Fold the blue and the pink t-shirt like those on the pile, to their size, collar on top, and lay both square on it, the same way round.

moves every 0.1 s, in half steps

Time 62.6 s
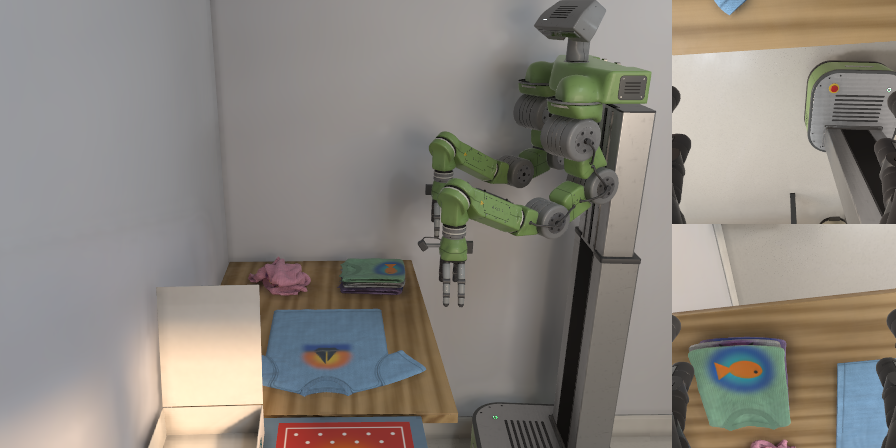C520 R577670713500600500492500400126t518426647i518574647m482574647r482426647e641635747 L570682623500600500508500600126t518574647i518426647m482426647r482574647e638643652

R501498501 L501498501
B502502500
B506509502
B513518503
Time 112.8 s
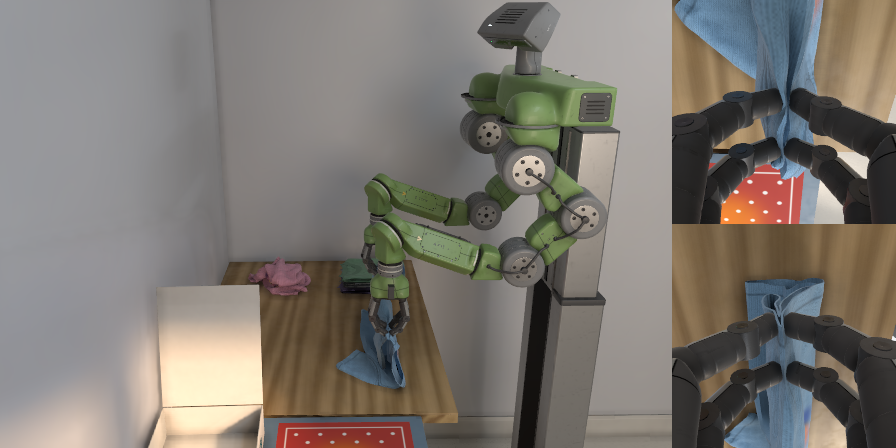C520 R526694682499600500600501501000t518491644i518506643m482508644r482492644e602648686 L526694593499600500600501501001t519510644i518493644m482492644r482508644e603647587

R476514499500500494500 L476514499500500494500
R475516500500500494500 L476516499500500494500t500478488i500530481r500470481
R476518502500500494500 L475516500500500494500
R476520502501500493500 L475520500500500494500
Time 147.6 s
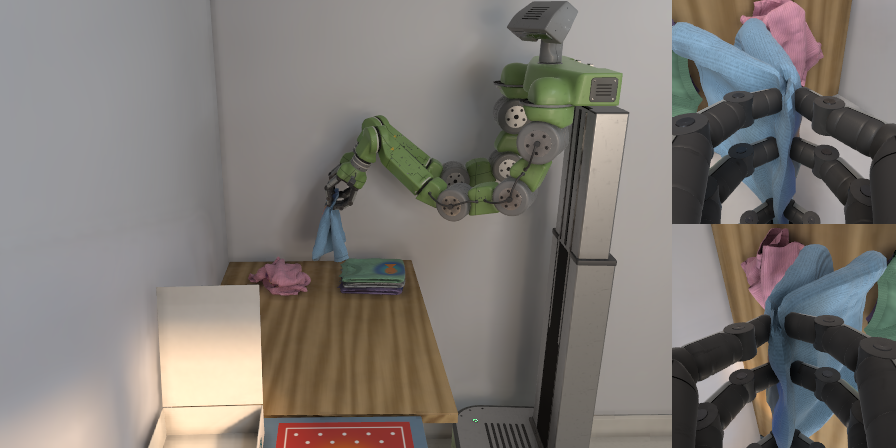C520 R495654755447585495585552494002t517489644i518507643m482509644r482491644e595642755 L494654726449584516415447505002t519511644i518493644m482491644r482509644e584640682

hold
hold
hold
hold
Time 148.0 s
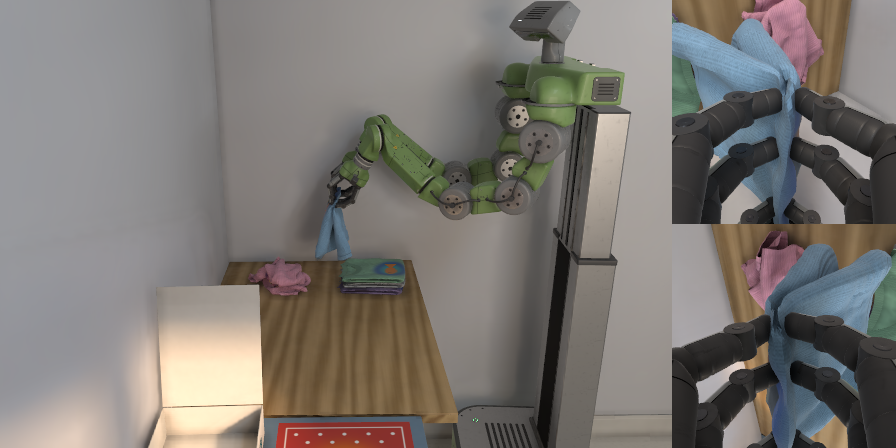C520 R497654757447585494585553494002t517489644i518507643m482509644r482491644e595642755 L495653727448584516416447506002t519511644i518493644m482491644r482509644e585640683

hold
hold
hold
hold
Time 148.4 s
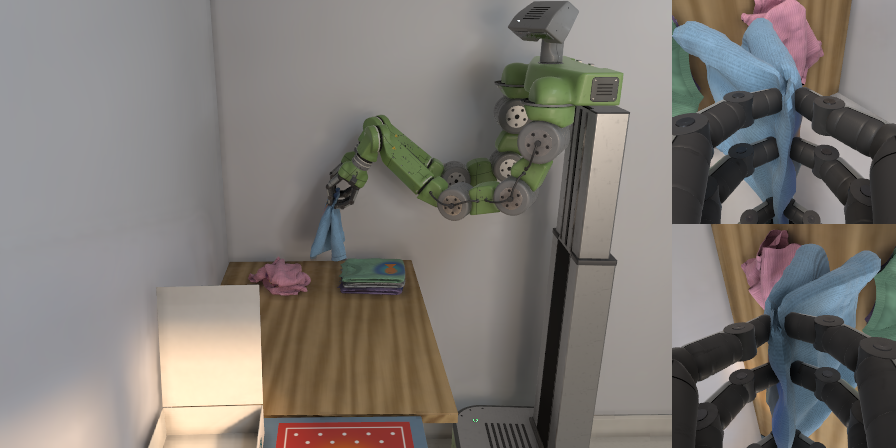C520 R496654756447585494585553494002t517489644i518507643m482509644r482491644e595642755 L495654726448584516415447505002t519511644i518493644m482491644r482509644e585640683

hold
hold
hold
hold
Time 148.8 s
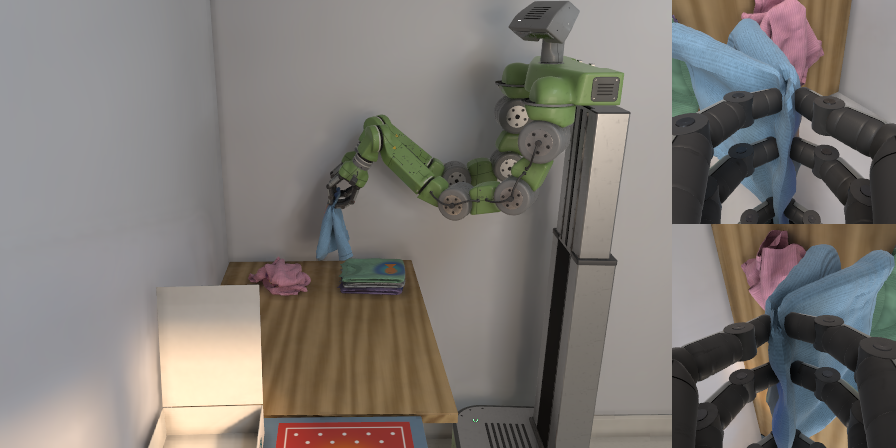C520 R496654756447585494585553494002t517489644i518507643m482509644r482491644e595642755 L495653727448584516415447506002t519511644i518493644m482491644r482509644e585640683

hold
hold
hold
hold
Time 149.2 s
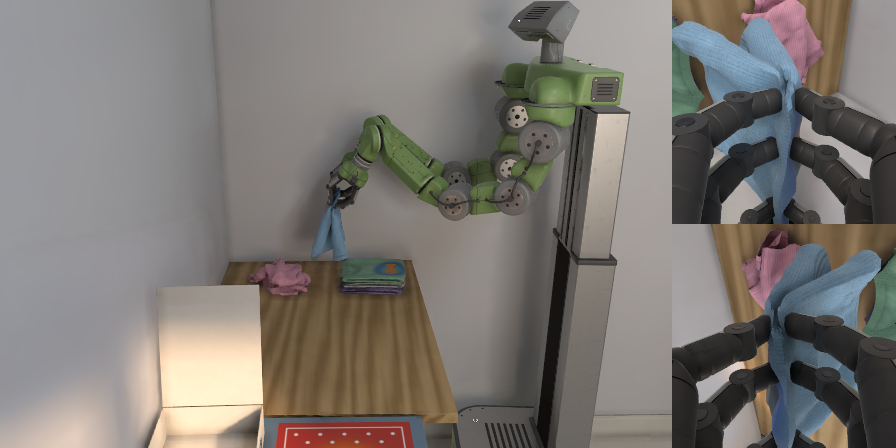C520 R496654756447585494585553494002t517489644i518507643m482509644r482491644e595642755 L495653727448584516415447505002t519511644i518493644m482491644r482509644e585640683

hold
hold
hold
hold
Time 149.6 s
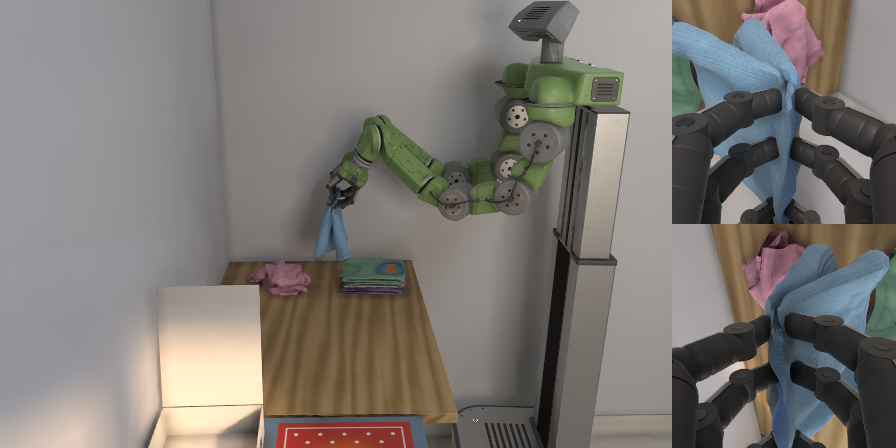C520 R496654756447585494585553494002t517489644i518507643m482509644r482491644e595642755 L495654727448584516415447505002t519511644i518493644m482491644r482509644e585640683

hold
hold
hold
hold
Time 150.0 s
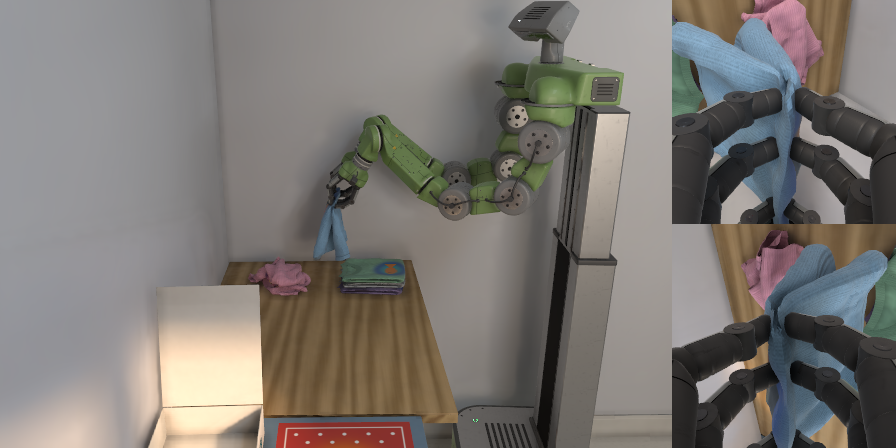C520 R496654756447585494585553494002t517489644i518507643m482509644r482491644e595642755 L495653727448584516415447505002t519511644i518493644m482491644r482509644e585640683

hold
hold
hold
hold
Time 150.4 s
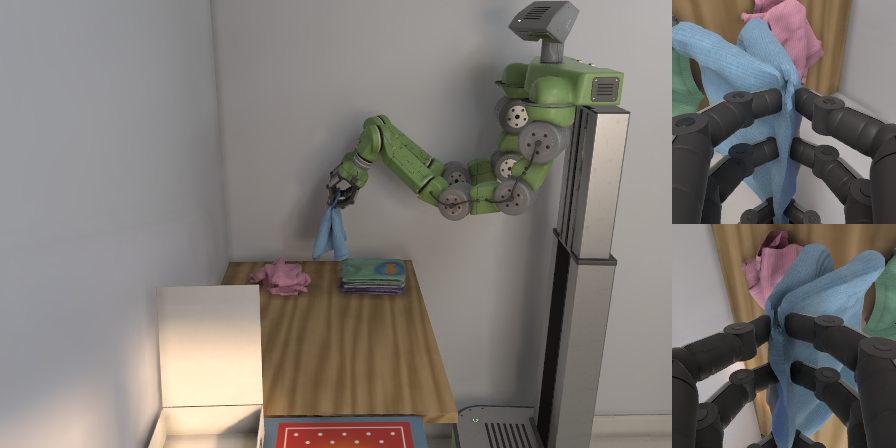C520 R496654756447585494585553494002t517489644i518507643m482509644r482491644e595642755 L495654727448584516415447505002t519511644i518493644m482491644r482509644e585640683

hold
hold
hold
hold
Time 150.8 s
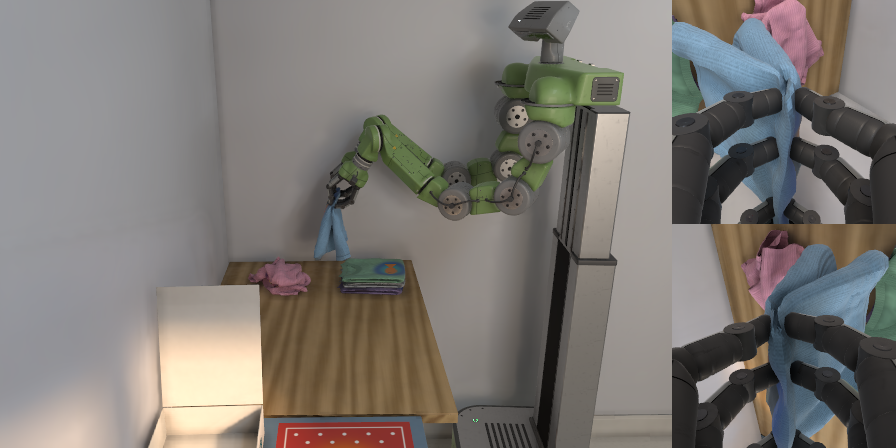C520 R496654756447585494585553494002t517489644i518507643m482509644r482491644e595642755 L495653727448584516415447505002t519511644i518493644m482491644r482509644e585640683

hold
hold
hold
hold
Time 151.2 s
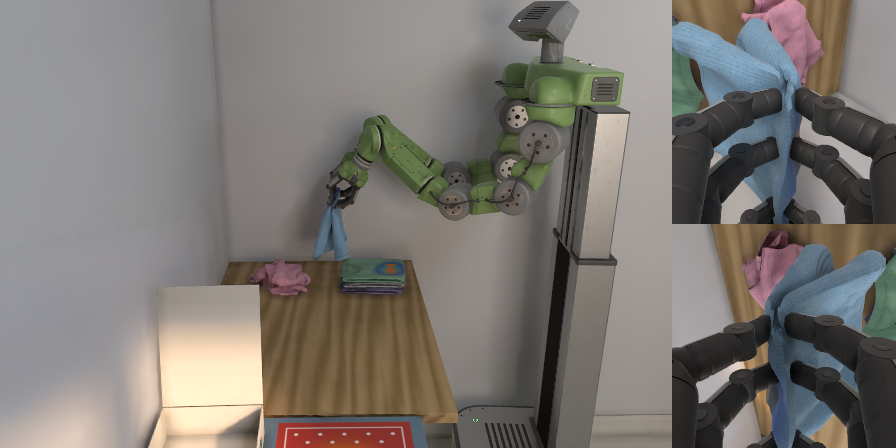C520 R496654756447585494585553494002t517489644i518507643m482509644r482491644e595642755 L495654727448584516415447505002t519511644i518493644m482491644r482509644e585640683

hold
hold
hold
hold
hold
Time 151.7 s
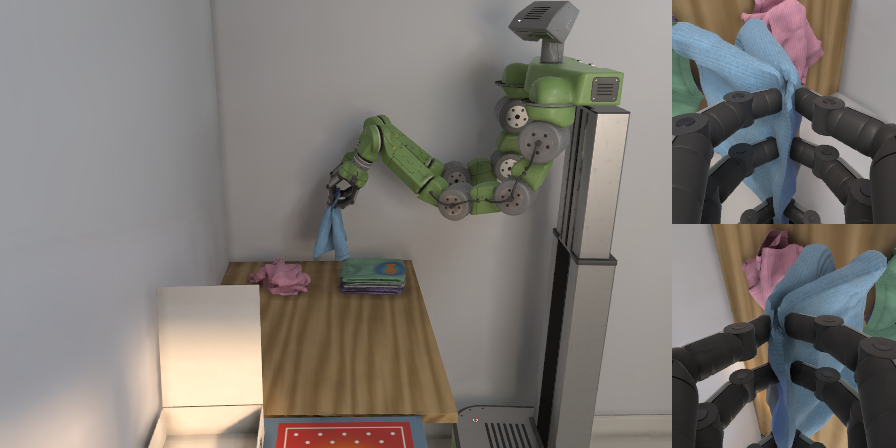C520 R496654756447585494585553494002t517489644i518507643m482509644r482491644e595642755 L495654727448584516415447505002t519511644i518493644m482491644r482509644e585640683

hold
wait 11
R501504499 L501506499
R500512497 L500512497
R499516499 L499518499
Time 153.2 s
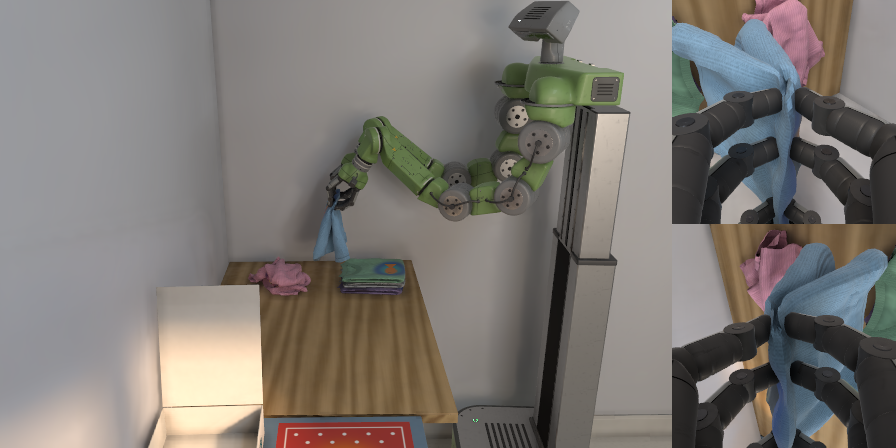C520 R496656756447585494585553494002t517489644i518507643m482509644r482491644e595642755 L494655726448584516415447506002t519511644i518493644m482491644r482509644e585640682

R499518499 L499518499
R499518499 L499520499
R500518497501500501500 L500518497
R500518497 L500520497
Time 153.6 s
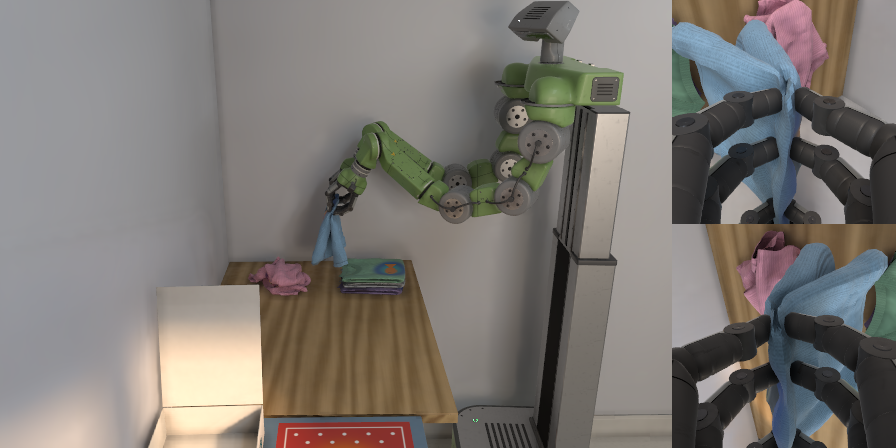C520 R495660756447585495585553495002t517489644i518507643m482509644r482491644e596644755 L494660726448584516415447506002t519511644i518493644m482491644r482509644e585642682

R500518497 L500520497
R501516499501502501500 L501520499
R503518497 L501518499
R503518497 L503518497
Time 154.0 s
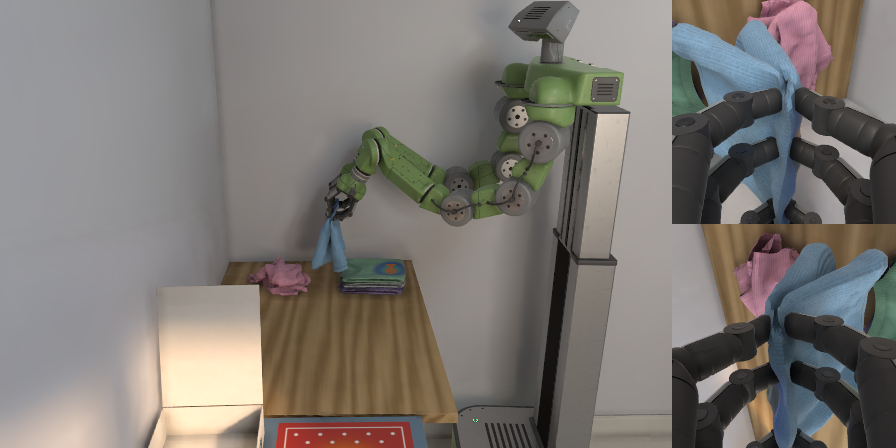C520 R495664756447584496584553494002t517489644i518507643m482509644r482491644e597646754 L493664726448584516415447506002t519511644i518493644m482491644r482509644e586644681

R501518499 L503518497
R504516499 L504516499500500500500
R508518500501500499500 L507516498
R516516498 L516514498
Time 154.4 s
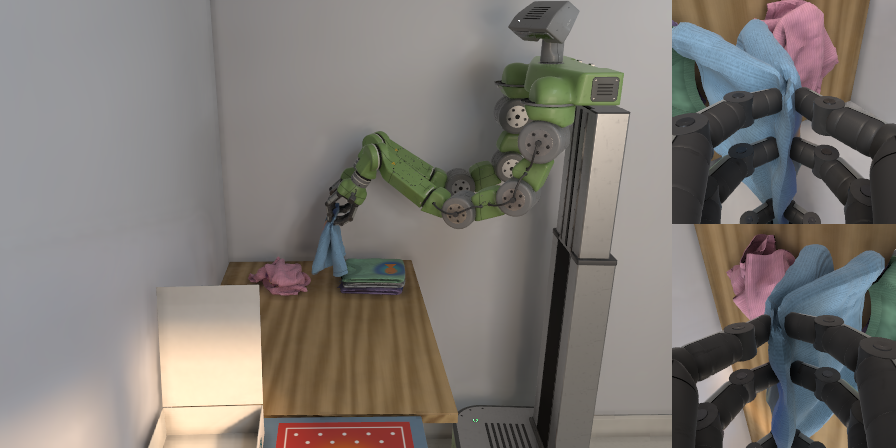C520 R496668756447585496585553495002t517489644i518507643m482509644r482491644e599648754 L494668726448584515415447505002t519511644i518493644m482491644r482509644e587645681

R523514497 L523514497
R528512497 L530514495
R534512497 L532514495
R531512497 L531514497
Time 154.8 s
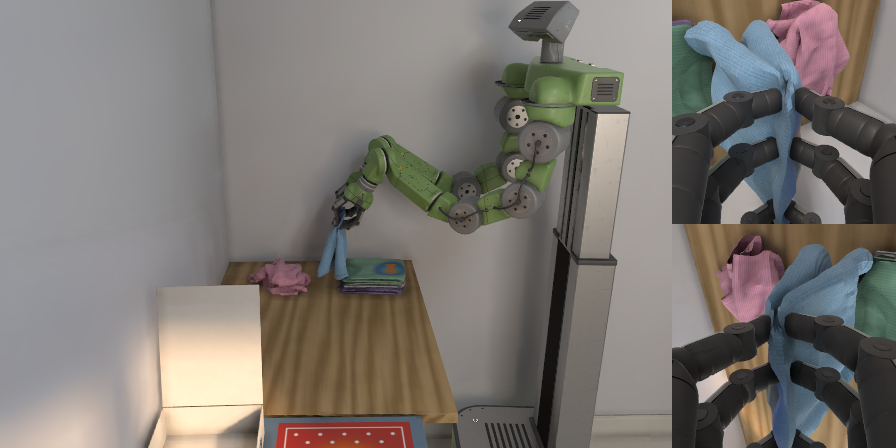C520 R502671755447585496585553495002t517489644i518507643m482509644r482491644e604651754 L500671726448584516415447505002t519511644i518493644m482491644r482509644e592649679

R528514497 L530514498
R528516497500502503500 L530514498
R530514498 L528514497
R531516497 L528514497500500503500
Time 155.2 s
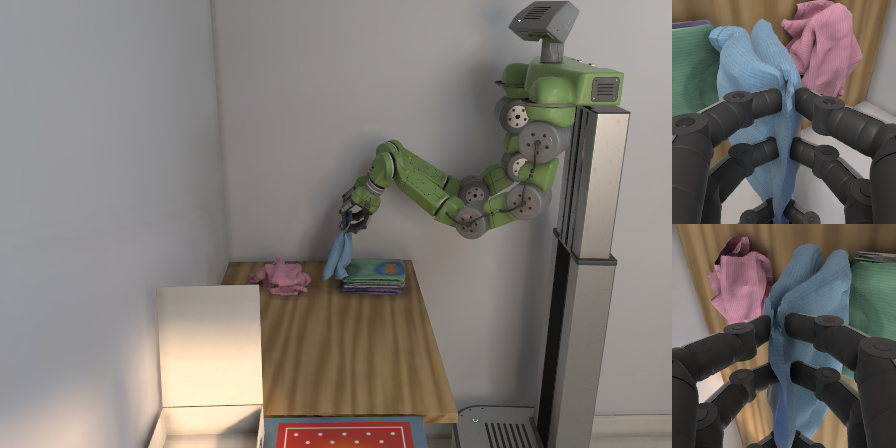C520 R507674755446584497584554494002t517489644i518507643m482509644r482491644e610654754 L505674725448584515415447505002t519511644i518493644m482491644r482509644e596652677

R530514498 L531516497
R530516495 L531518497
R528516497500500503500 L528518497
R528520497 L528518497500500503500
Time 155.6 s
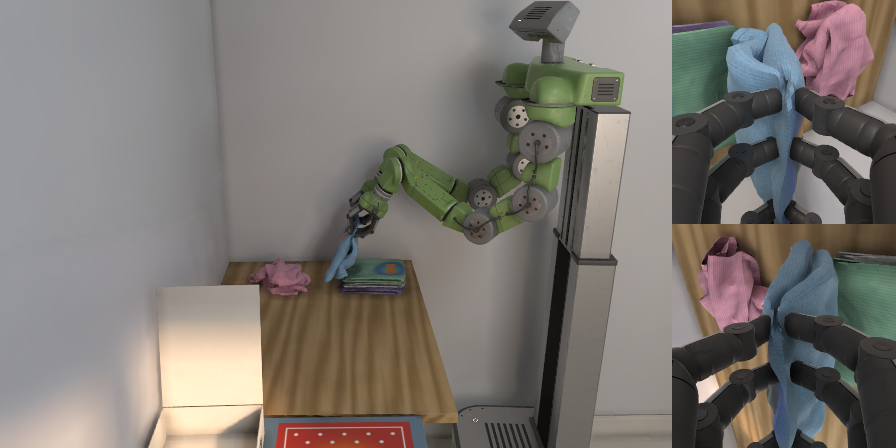C520 R513678755445583497583555495002t517489644i518507643m482509644r482491644e617656753 L511678725447583515416446505002t519511644i518493644m482491644r482509644e602656675

R528520497 L528520497
R528520497 L528520497
R528520497500500503500 L527520498
R527522498 L527522498
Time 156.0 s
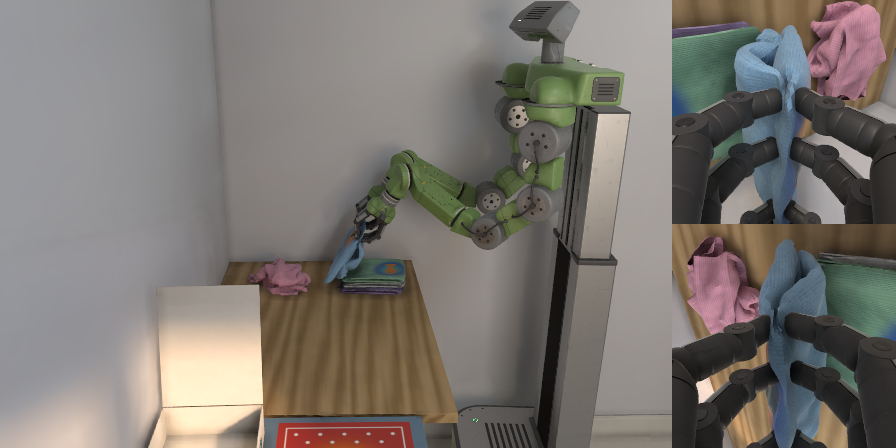C520 R518683754444583497583556495002t517489644i518507643m482509644r482491644e624659753 L516683725446583516417445505002t519511644i518493644m482491644r482509644e607659673

R527522498 L527522495500500503500
R527522498 L527522495
R525522497500500503500 L527522498
R527522495 L527520498500502503500
